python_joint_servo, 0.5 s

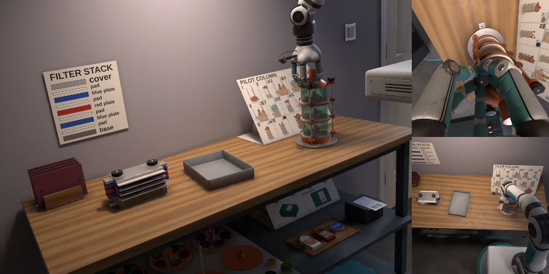R joints -14 17 120 -12 42 89, 511 76 252, 7 -13 -99, 41 -90 14, 19, tips 0 -16 144, 13 -12 144, 15 10 145, -11 14 146, -16 2 143. Torso joints 797. Base. Camera -537 1117 515, 84 -47 -28, -51 -85 -12
arm.servo_j([-0.242, 0.297, 2.091, -0.210, 0.728, 1.546])
arm.gripper.move(0.019)
arm.move_thumb(0.000, -0.016, 0.144)
arm.move_index(0.013, -0.012, 0.144)
arm.move_middle(0.015, 0.010, 0.145)
arm.move_ring(-0.011, 0.014, 0.146)
arm.move_little(-0.016, 0.002, 0.143)
torso.move(0.797)
base.move(0.000, 0.000, 0.000)

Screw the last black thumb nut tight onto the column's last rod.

arm.servo_j([-0.246, 0.293, 2.089, -0.220, 0.732, 1.589])
arm.gripper.move(0.018)
arm.move_thumb(0.000, -0.018, 0.144)
arm.move_index(0.013, -0.012, 0.145)
arm.move_middle(0.016, 0.010, 0.146)
arm.move_little(-0.017, 0.002, 0.143)
